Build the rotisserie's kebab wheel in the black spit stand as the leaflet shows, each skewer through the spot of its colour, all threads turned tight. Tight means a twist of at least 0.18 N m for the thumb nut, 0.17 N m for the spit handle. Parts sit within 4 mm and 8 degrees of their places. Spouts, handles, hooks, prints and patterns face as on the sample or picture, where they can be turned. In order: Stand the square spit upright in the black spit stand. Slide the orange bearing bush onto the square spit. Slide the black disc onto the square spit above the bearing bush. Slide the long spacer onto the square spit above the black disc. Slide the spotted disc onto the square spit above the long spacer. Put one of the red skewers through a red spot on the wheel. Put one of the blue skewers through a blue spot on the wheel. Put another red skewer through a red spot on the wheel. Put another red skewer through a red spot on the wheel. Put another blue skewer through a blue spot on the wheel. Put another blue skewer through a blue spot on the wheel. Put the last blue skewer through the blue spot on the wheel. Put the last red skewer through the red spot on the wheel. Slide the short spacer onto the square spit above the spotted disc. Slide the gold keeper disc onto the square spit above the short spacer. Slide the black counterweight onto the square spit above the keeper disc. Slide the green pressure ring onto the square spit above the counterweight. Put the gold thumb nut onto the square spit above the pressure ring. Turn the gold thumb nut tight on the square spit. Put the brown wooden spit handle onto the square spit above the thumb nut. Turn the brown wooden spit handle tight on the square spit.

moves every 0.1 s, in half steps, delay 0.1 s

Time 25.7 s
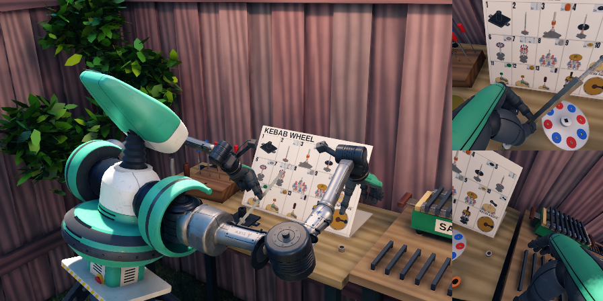C521 R583656558489598513574500567096t515488623i521606624m504606625r487607622l472604602e528635468 L520675619552581473478481404000t514463624i516445626m506455562r490457556l478458551e421632660

L508468507494518466500
L510470508495518464500
L509474510495516464500
L510478508494516466500
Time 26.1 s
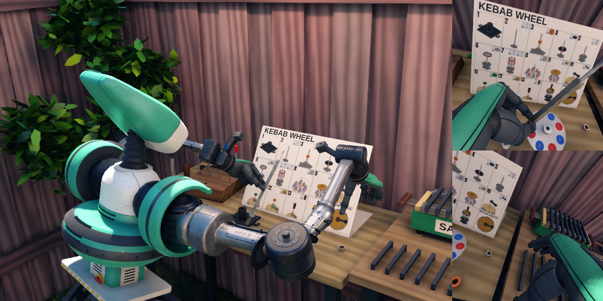C521 R583656558489598513574500567096t515488623i521606624m504606625r487607622l472604602e528635468 L523668620566565462462485409000t514463624i516445626m506455562r490457556l478458551e411637664

L510480508494516466500
L510484508494516466500
L510486508494516466500
L510488508493514467500
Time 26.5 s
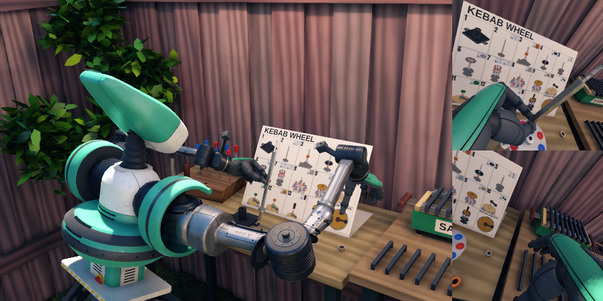C521 R583656558489598513574500567096t515488623i521606624m504606625r487607622l472604602e528635468 L525664621574546451449492415000t514463624i516445626m506455562r490457556l478458551e403644665

L509492505496512473500
L505494504497510480500
hold
hold
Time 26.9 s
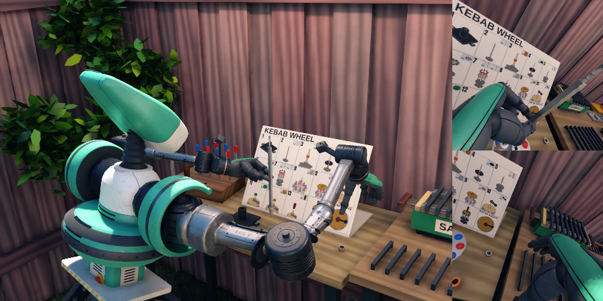C521 R583656558489598513574500567096t515488623i521606624m504606625r487607622l472604602e528635468 L527662622576531444441499419000t514463624i516445626m506455562r490457556l478458551e399649665

hold
hold
Lt508469485 B500504500
B500515500
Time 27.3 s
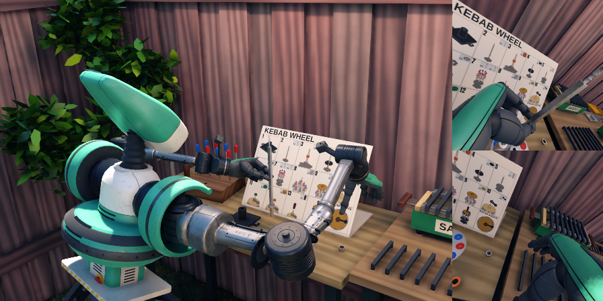C521 R583656558489598513574500567096t515488623i521606624m504606625r487607622l472604602e527635468 L527662622577531444441499419000t514463624i516445626m506455562r490457556l478458551e399650665

B500530500
L493498508499500497500 B500544500
L492498510e500496500 B500553500
B499557500
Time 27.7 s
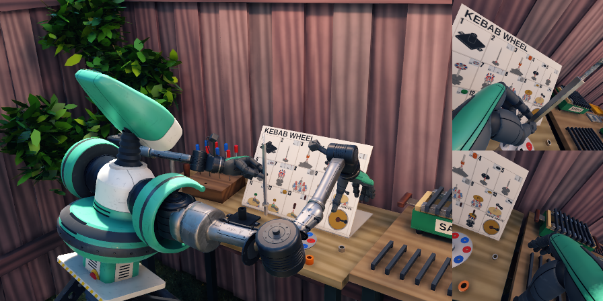C521 R575656568488598513574500567096t515488623i521606624m504606625r487607622l472604602e516635480 L518662631577530444441500419000t515463624i516445626m506455562r490457556l478458551e388650677

B499554500
B499545500
B500532500
B500516500
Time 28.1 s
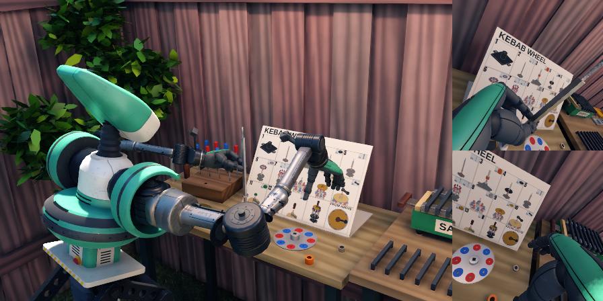C521 R559655584489599513574500567096t515488623i521606624m504606625r487607622l472604602e503635494 L503662648577530443441500419000t515463624i516445626m506455562r490457556l478458551e375649691

hold
hold
hold
hold
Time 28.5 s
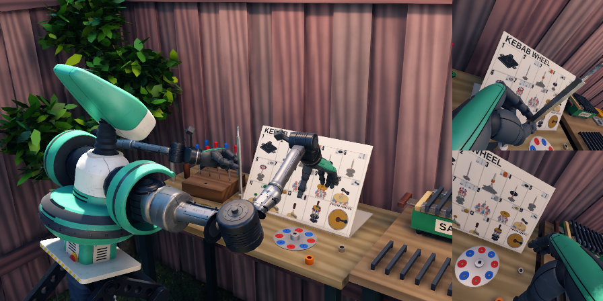C521 R559656584488598513574500567096t515488623i521606624m504606625r487607622l472604602e502635495 L503662648577530444441500419000t515463624i516445626m506455562r490457556l478458551e375649692

hold
hold
hold
hold
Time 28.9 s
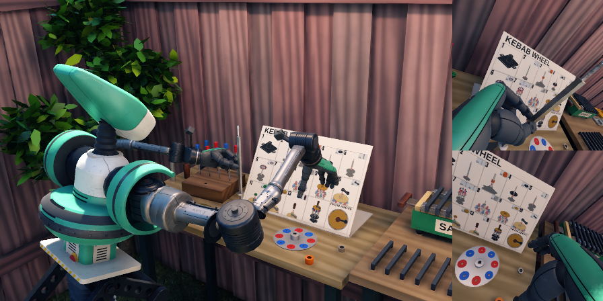C521 R558655585489599513574500567096t515488623i521606624m504606625r487607622l472604602e502635495 L502662649577530444441500419000t515463624i516445626m506455562r490457556l478458551e374649692

hold
hold
L502512501496502500500
L504524501494504500500
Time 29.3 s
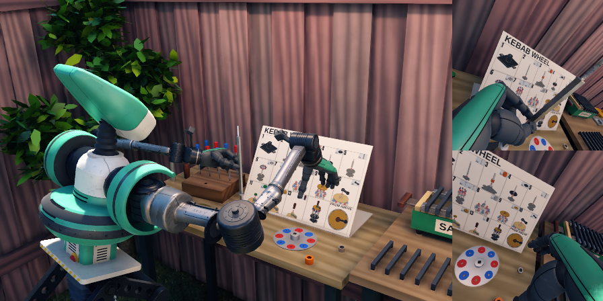C521 R558656585489598513574500567096t515488623i521606624m504606625r487607622l472604602e502635495 L502662649577530443441500419000t515463624i516445626m506455562r490457556l478458551e374650692

L502520501
L500506500
hold
hold
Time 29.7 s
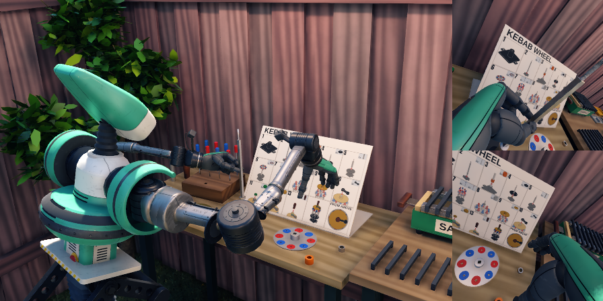C521 R558656585489598513574500567096t515488623i521606624m504606625r487607622l472604602e502635495 L503665649576528441439497420000t515463624i516445626m506455562r490457556l478458551e374652691

hold
L498500499500492500500
L496500499499486502500
L496504499
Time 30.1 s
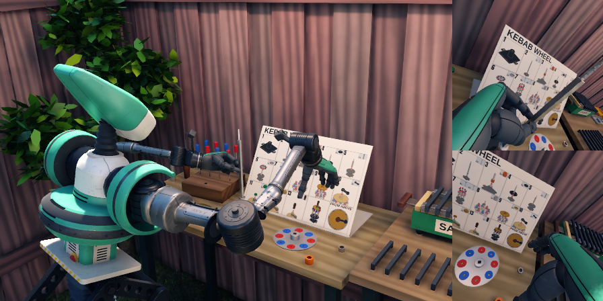C521 R558656585489598513574500567096t515488623i521606624m504606625r487607622l472604602e502635495 L503665649578529444442497418000t515463624i516445626m506455562r490457556l478458551e375653691

L498506499
hold
hold
hold
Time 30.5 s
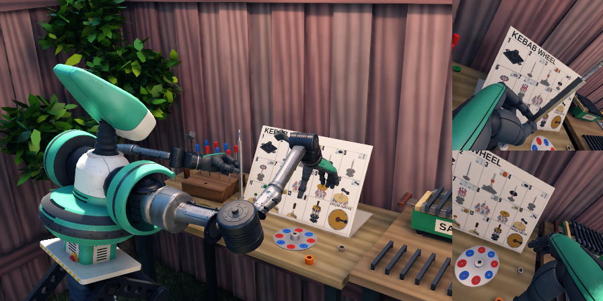C521 R558655585489598513574500567096t515488623i521606624m504606625r487607622l472604602e502635495 L502666649579529446444497417000t516463624i516445626m506455562r490457556l478458551e375653691

L506500500499496502500
L513498501500494506500
L522498500499496513500
L528498500500500517500
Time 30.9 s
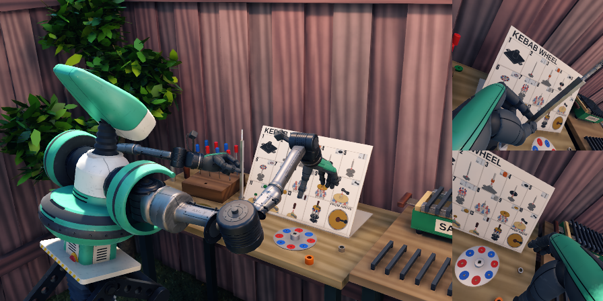C521 R558656585489599513574500567096t515488623i521606624m504606625r487607622l472604602e502635495 L505666649579532448447494415000t516463624i516445626m506455562r490457556l478458551e378652691

L527498497501502515500
L520498497499500513500
L511496500500500506500t504476490i505527487
Lt504484494i504519492r500500499l500500499
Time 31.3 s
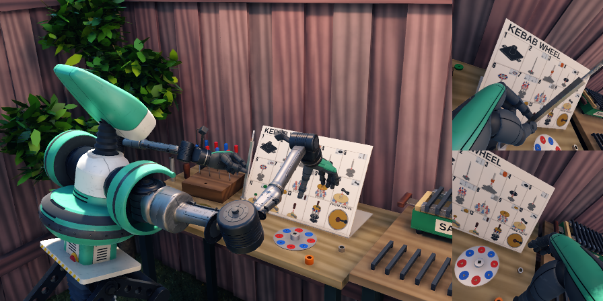C521 R558656585489598513574500567096t515488623i521606624m504606625r487607622l472604602e502635495 L509666649576539448447489416000t515463624i516445626m506455562r490457556l478458551e384648690

Lt504483494
Lt505479492i505523490
Lt505475490i505526487l500500501
Lt506472488i506529485r500500501
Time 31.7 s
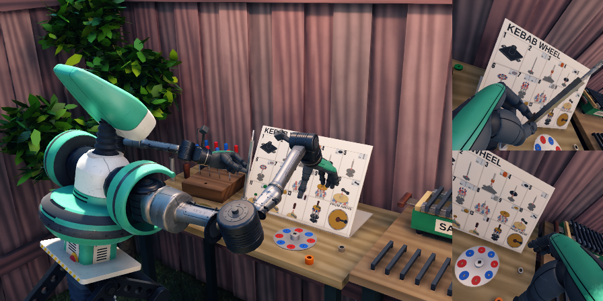C521 R558656585489598513574500567096t515488623i521606624m504606625r487607622l472604602e502635495 L509666649576539447447490416000t515464624i516445626m506455562r490457555l478458550e384648691

L498500499t506469486i507531483
L498502499t506468484i507533481l501500500
L498502499t505471487i506530484
Lt506470486i507531483
Lt506468484i507533481
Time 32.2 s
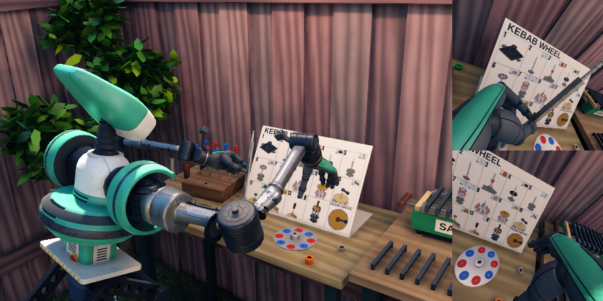C521 R558656585489598513574500567096t515488623i521606624m504606625r487607622l472604602e502635495 L509667649576539448447490416000t515463624i516445626m506455562r490457556l478458551e384648690

hold
L496500500
L485500501501500492500
L475500499501500481500t506472487i507530484
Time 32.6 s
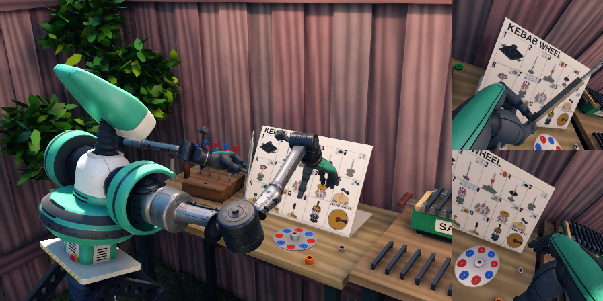C521 R558656585489598513574500567096t515488623i521606624m504606625r487607622l472604602e502635495 L509667649576539448447490416000t515463624i516445626m506455562r490457556l478458551e382649691

L468506499500500477500t505475489i505527486
L468512500500500478500t505479492i505523490e456558492
L478526500499500485500t505476490i505526487e469560486
L492538499t505473488i506529485e483556483
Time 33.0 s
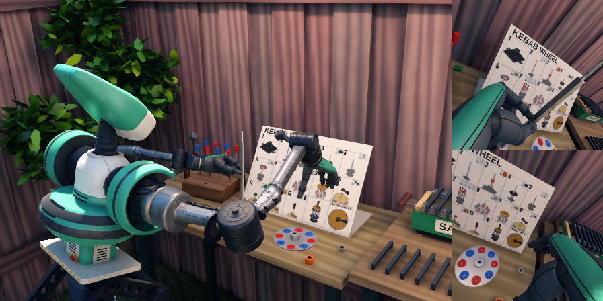C521 R558656585489598513574500567096t515488623i521606624m504606625r487607622l472604602e502635495 L503668649581527448446498416000t515463624i516445626m506455562r490457556l478458551e374660689

L501536498t506470486i507532483e493544484
L500528500t506468484i507533481e494532487
L498516499
L498504499
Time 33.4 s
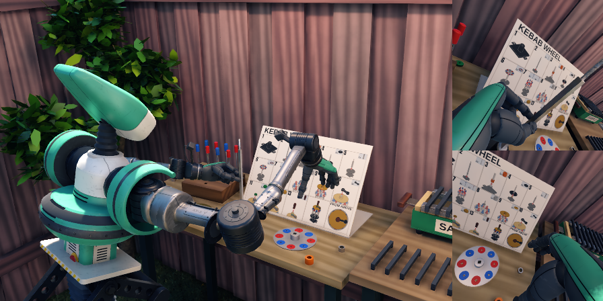C521 R558656585489598513574500567096t515488623i521606624m504606625r487607622l472604602e502635495 L503675649581526448446499416000t515463624i516445626m506455562r490457556l478458551e373667687

hold
hold
hold
Ri501500500r500492501l500499501
Ri502500500m501500500r500462496l502480507
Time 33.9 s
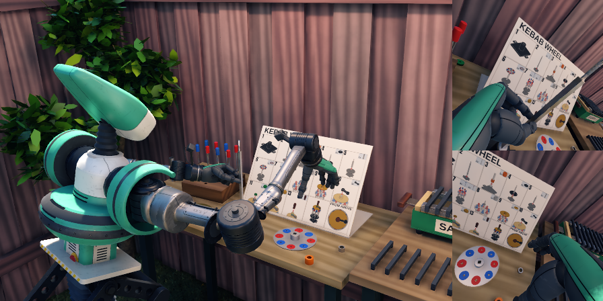C521 R558656585489598513574500567096t515488623i521606624m504606625r488605622l472604602e502635495 L502675649581526448446499416000t515463624i516445626m506455562r490457556l478458551e373667687

Ri502500500m502500500r502437471l505448498
Rm502500500r502447450l507438471
Rr502474452l505459452
Rr501496473
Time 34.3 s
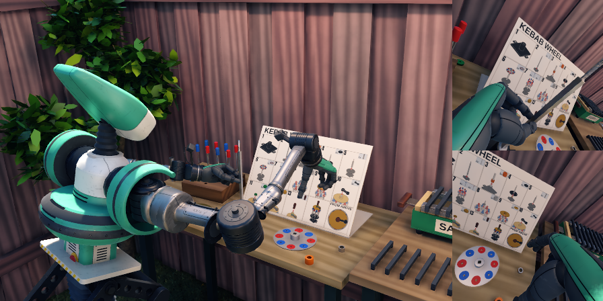C521 R558656585489598513574500567096t515488623i523606624m506606625r489540576l479538578e502635495 L502675649581526448446499416000t515463624i516445626m506455562r490457556l478458551e373667687

Rl500500483
Rr500500497
R499510497502502501500t500505501i500491501m500494500l501501498 Lt503483494i503518493
R497532492504506501500t500511501i500486501m500489500r500500499 L500498500t499500500i500501500
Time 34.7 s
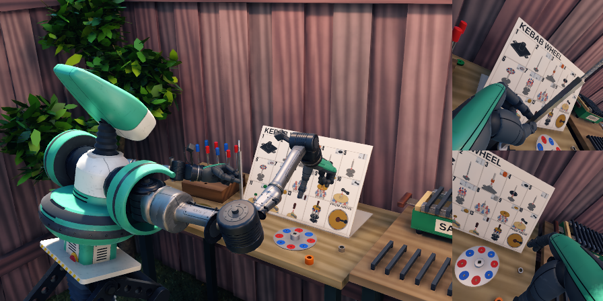C521 R558656585489598514574499567096t515489623i523603625m506605625r490540566l479538561e502635494 L502675649581526448446499416000t515463624i516445626m506455562r490457556l478458551e373667687

R497560486505508504500t500511501i501486500m500488500 L500496500t500501500i500499500
R494580483509512505500t500513500i501489500m500488500 Lt500502500i500499500
R495594481510514506500t500512500i500488500m500488500 Li500499499
R493598478510516506500t500512500i500488500m500488500 Lt501502499i500498499
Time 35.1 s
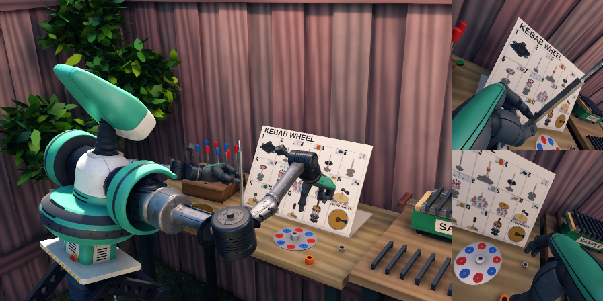C521 R557672582486597520579499561068t515505624i524585625m506589625r490540566l479539560e497636488 L503675649581526448446499416002t514466624i516442626m506455562r490457556l478458551e373667687

R493598478512516507500t500512500i500495500m500488500 L489496506t501508500i499491499m500501504r500502503l500502503
R493598480512516507500t500504500i500496500m500495500 L471490519i499490500r500503504
R493596480510514508500t500503500m500496500 L454486531502500505500t500505500i499493500m500501508r500502506l501502506
R493592480509514505500i500498500 L445484543506500511500t500501500i500498500m500500505l500500504
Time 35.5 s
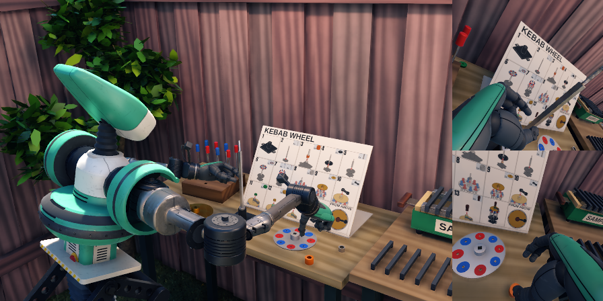C521 R556692578484594529586499552050t515514624i524578625m506579625r490540566l479539560e493637484 L497673652581527448446499416013t515473624i515433625m506456567r490460560l478460554e367664688

R495578485507512505500t500511499i500495500m500494499r500500498l500500498 L444486549512500518500m500500503l500500502
R497558490505508504500t500501500i500499500m500499500r500501500l500500499 L447490553518502526500i500501500m500500502r500500502l500500502e449422515
R500534496t499500500i500501500r500500501 L450492556520502531500m500500502r500500502e455420511
R499514497t500497500r500500501l500500501 L450492558521502534500m500500502r500500502e460432504
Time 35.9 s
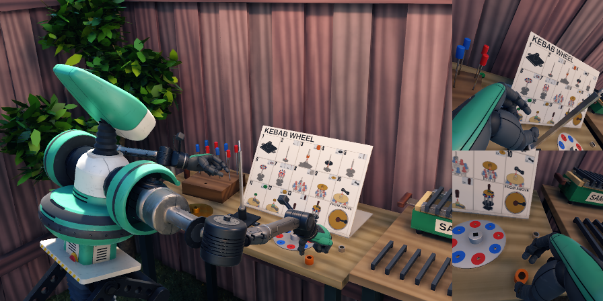C521 R555705576483593534589500546044t515518624i524576625m506576625r490540566l479539559e493637484 L486672663575546452446499416013t515473624i515433625m506457571r490460564l478460558e356649691

Rt500499500 L450496556523500535500m500500502r500500502l501500501e466448500
L450496556523500535500m500500502r500500502e467458498
L451496554521502534500m500500502l500500501e472466495
L451496554521502534500l500501501e476472495
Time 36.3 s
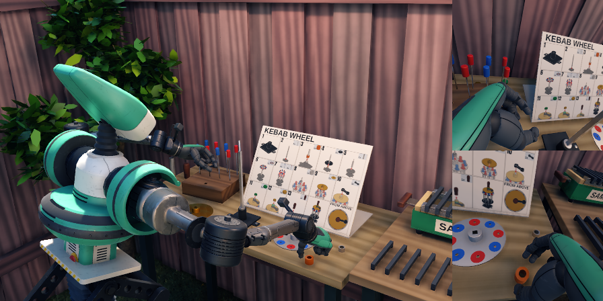C521 R555705576483593534589499546045t515517624i524577625m506577625r490540566l479539560e493637484 L475672675561569461446500416013t515473624i515433625m507457573r490460566l479460559e349640690

L452496552521502534500
R500500500 L451498554521500534500
L452498552521500534500
L451498554521500534500
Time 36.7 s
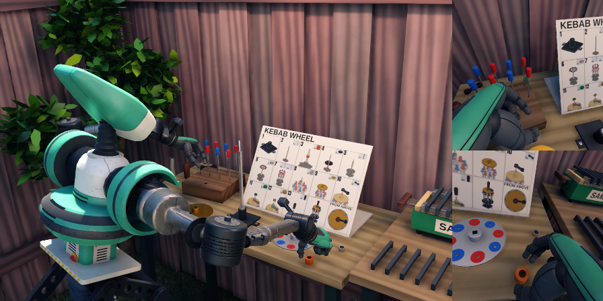C521 R555705576483593534589499546045t515517624i524577625m506577625r490540566l479539560e493637484 L464673687542587473446500416013t515473624i515433625m507457574r490460566l479461560e346637689

L453498555521502534500
L454498553521502534500
L459498544519500529500
L469498535515500521500
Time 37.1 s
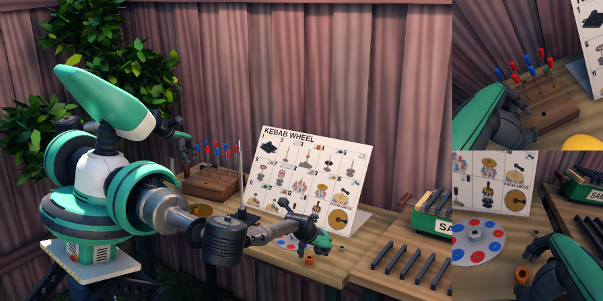C521 R555705576483593534589499546045t515517624i524577625m506577625r490540566l479539560e493637484 L454673698521597486446500416013t515473624i515433625m507457574r490460566l479461560e345635689

L481500523509500514500
L492500510
hold
hold
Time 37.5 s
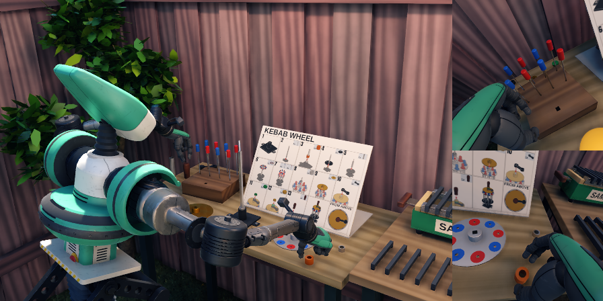C521 R555705576483593533589499546045t515517624i524577625m506577625r490540566l479539560e493637484 L452673702514598490446500416013t515473624i515433625m507457574r490460566l479461560e345635689

hold
R500520500501500498500t500505500i500495500m500495500
R502540501
R500534500t500505500i500495500m500495500
R500512500t500504500i500495500m500495500
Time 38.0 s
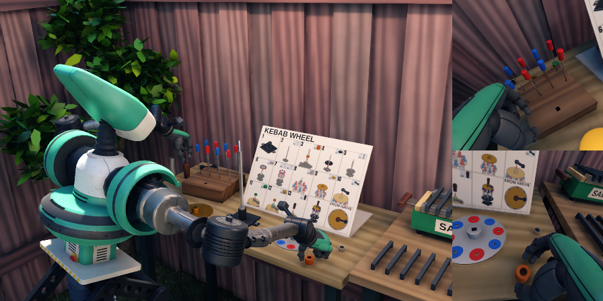C521 R556711577484593534588499547037t515521624i524573625m506572625r490540566l479539560e494638485 L452673702515598490446500416013t515473624i515433625m507457574r490460566l479461560e345635689

Rt500504500i500495500m500495500
Ri500495500m500495500
Rt500504500i500495500m500495500
Rt500504500i500495500m500495500
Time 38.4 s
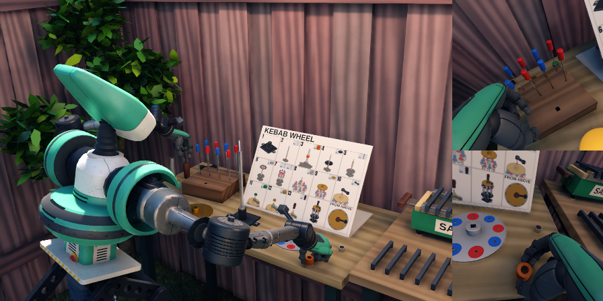C521 R556711576484593534589499546027t515525624i524567625m506567625r490540566l479539560e494638485 L452673702515598490446500416013t515473624i515433625m507457574r490460566l479461560e345635689

Rt500504500i500495500m500495500
Rt500499500i500494500m500497500
Rt500504499i500498499m500499499
Rt501510498i499498499m500497498r500500498l500500498
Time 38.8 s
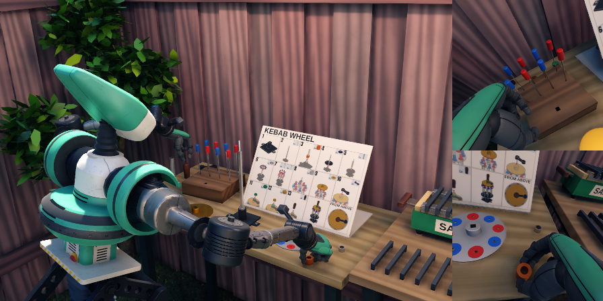C521 R556711576484593534589499546023t515525625i524562626m506563626r490540566l479539560e494638485 L452673702515598490446500416013t515473624i515433625m507457574r490460566l479461560e345635689

Rt501513497i499498498r500500497l501500497
Rt501509498i499497499r500500497
Ri499495499m500495499r500500497l501501497
R500494500r500500497
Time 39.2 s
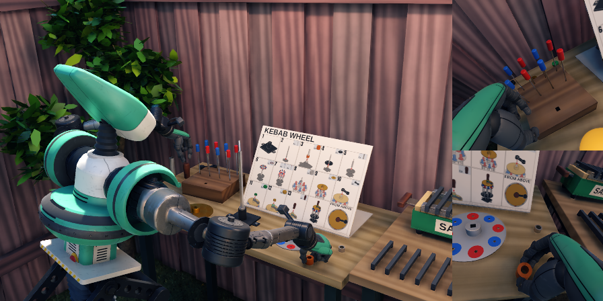C521 R556711576484593534589499546021t515528624i524564625m506563625r490540563l479539557e494638485 L452673702515598490446500416013t515473624i515433625m507457574r490460566l479461560e345635689

R496474505r500500497l500500498
R490448515r500500497l500500498
R475428537502500501500
R461420558t500509498r500501497l500501498
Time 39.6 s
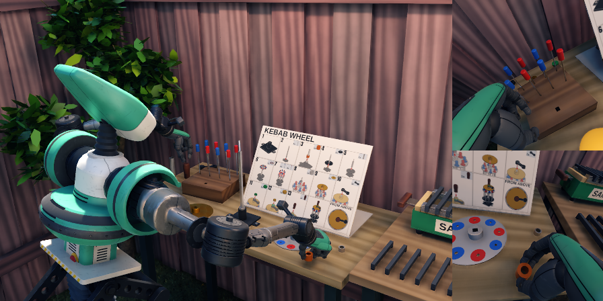C521 R554704578484593534589499546021t515527624i524563626m506563626r490540560l479540554e493637484 L452673701515598490446500416013t515473624i515433625m507457574r490460566l479461560e346635689

R452418569t500510498m500495498l500501498
R451416571t501511497i499494498
R451418571500500500500t501512497m500494497r500501499l500501499
R452418569l500501499
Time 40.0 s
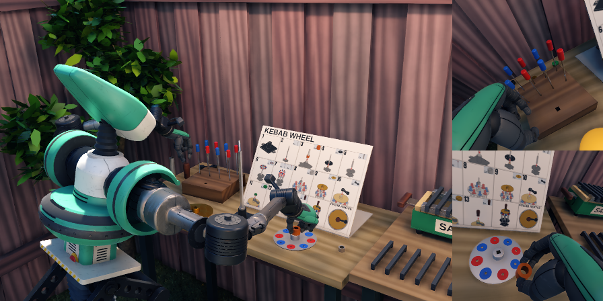C521 R544687592484592534589499546020t515528624i523563625m506563626r490541557l478541552e496637487 L452673702515598490446500416013t515473624i515433625m507457574r490460566l479461560e346635689

R452418569r499501499
R449418570r499501499e540496546
R449418570
R452416569
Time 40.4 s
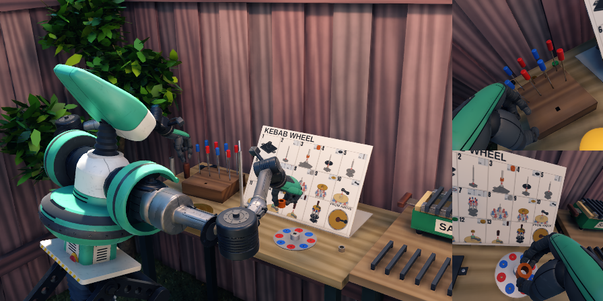C521 R534670607484592534589499546020t515528624i523563625m506563625r490542556l478542551e504637497 L452673702515598490446500416013t515473624i515433625m507457574r490460566l479461560e345634689

R452420569
R451418571
R449418570
R449418570
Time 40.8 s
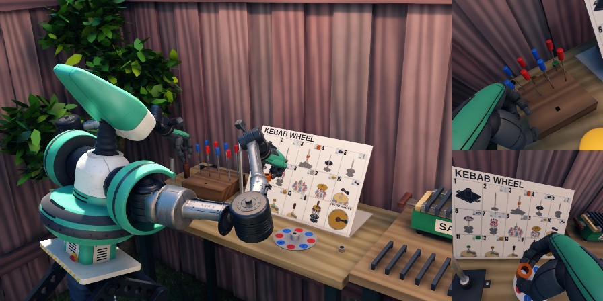C521 R524653621483593534589499546020t515528624i523563625m506563625r490542556l478542551e512634513 L452673702515598490446500416013t515473624i515433625m507457574r490460566l479461560e346635689

R449418570e521458590
R449420570e513456593
R448428574e506458595
R445442575
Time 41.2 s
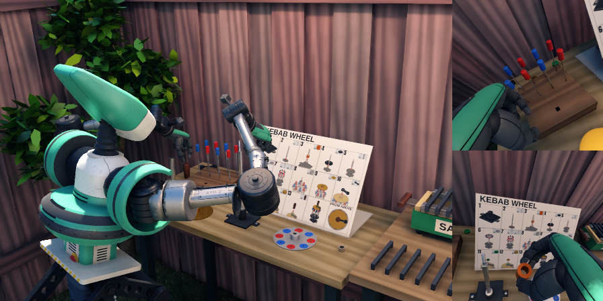C521 R513637636483593534589499546020t515528624i523563625m506563625r490542556l478542551e515625533 L452673702515598490446500416013t515473624i515433625m507457574r490460566l479461560e345634689

R455466562
R469486542
R486498518
hold
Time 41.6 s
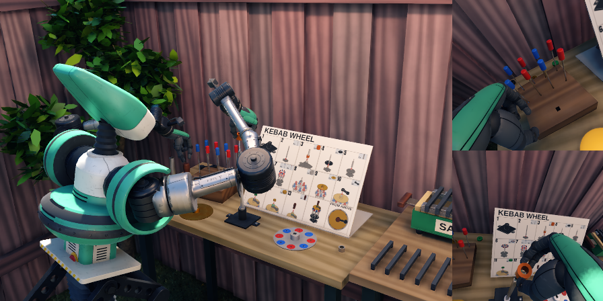C521 R505631647483593534588499547020t515528624i523563625m506563625r490542556l478542551e514621544 L451673702515598490446500416013t515473624i515433625m507457574r490460566l479461560e345634689

hold
R500500500
hold
hold
